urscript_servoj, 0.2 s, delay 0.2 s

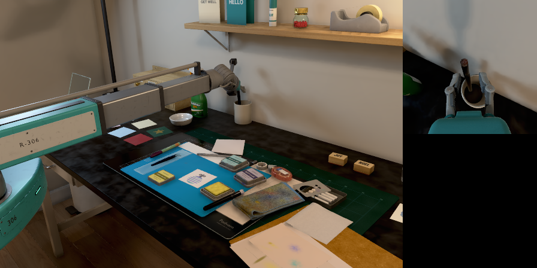R joints -47 195 195 29 -37 138, 702 795 134, 32 78 -53, 94 -31 11, 33. Torso joints 487. Camera 632 -720 570, -6 92 -38, 100 4 -5
servoj([-0.8288, 0.195, 0.195, 0.5040, -0.6483, 2.4021])
rq_move(133)
set_torso([0.487])

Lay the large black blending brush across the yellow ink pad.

servoj([-0.8198, 0.187, 0.187, 0.5162, -0.6513, 2.3877])
